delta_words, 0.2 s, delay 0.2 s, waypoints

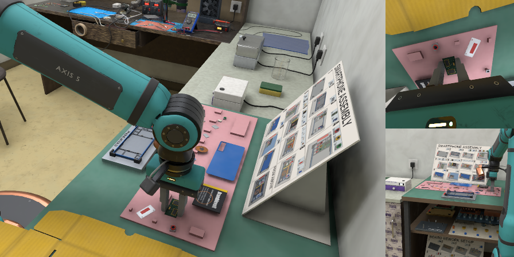R 1 506 442, 0 100 0, -95 0 32, 27. Camera 523, 5 55 83, 100 -9 0

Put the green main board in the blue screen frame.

R left 12 up 29 away 38 ccw 13 close 1
